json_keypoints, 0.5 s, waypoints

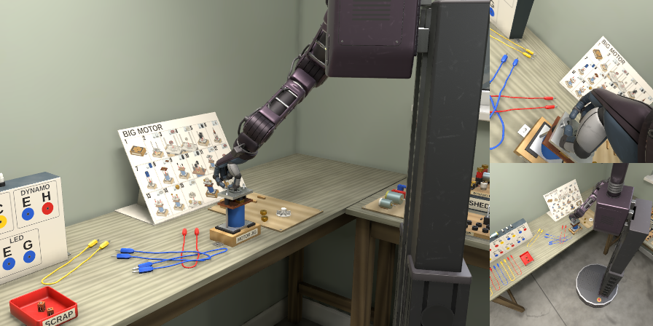R 382 -250 147, 0 0 -100, 87 -50 0, 6, tips 15 25 90, 15 51 92, 5 37 54, -9 35 48, -18 35 44. Base. Camera 84 1118 599, 17 -95 -26, -98 -18 0
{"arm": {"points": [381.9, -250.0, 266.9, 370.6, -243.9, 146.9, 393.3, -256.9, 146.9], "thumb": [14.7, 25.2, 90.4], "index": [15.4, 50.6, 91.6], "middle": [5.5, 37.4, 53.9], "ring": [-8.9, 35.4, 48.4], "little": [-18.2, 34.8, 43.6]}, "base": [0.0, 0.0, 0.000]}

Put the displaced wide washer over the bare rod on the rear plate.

{"arm": {"points": [381.6, -250.1, 261.0, 372.9, -245.6, 140.9, 390.3, -255.5, 141.0], "thumb": [14.7, 30.1, 88.3], "index": [16.0, 47.1, 90.0], "middle": [5.5, 37.5, 53.8], "ring": [-9.0, 35.5, 48.3], "little": [-17.9, 34.9, 43.5]}, "base": [0.1, 0.1, 0.000]}
